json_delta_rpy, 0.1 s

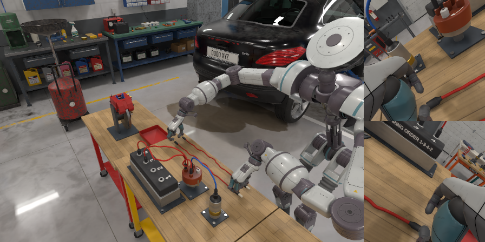R 695 -548 44, 0 -1 -100, 97 22 0, 16, tips 24 33 133, 25 84 135, 9 54 92. L 561 13 43, -1 1 -100, -98 -21 1, 16, tips 24 -33 133, 26 -83 135, 9 -54 92. Base. Camera 1141 715 1009, -31 -79 -52, -92 39 -4

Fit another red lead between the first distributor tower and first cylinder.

{"right": {"position": {"x": 0.1, "y": 0.0, "z": -8.0}}, "left": {"position": {"x": 1.8, "y": -3.8, "z": -7.9}}}
